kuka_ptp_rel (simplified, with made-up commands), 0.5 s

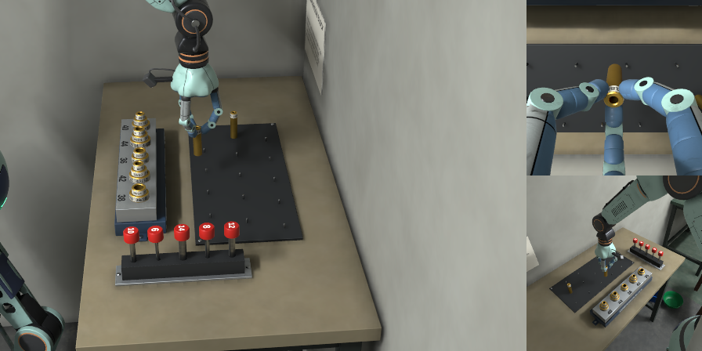R joints -25 28 102 -4 43 -54, 443 212 124, 0 0 -100, 14 99 0, 13, tips 0 -14 146, 12 7 146, -13 7 146. Torso joints 292. Base. Camera 1002 -1280 1028, -22 81 -54, 96 27 1

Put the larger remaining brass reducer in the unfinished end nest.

PTP_REL {A1 10.77, A2 -11.29, A3 12.71, A4 1.64, A5 -1.86, A6 -11.85}
GRIP(0.3)
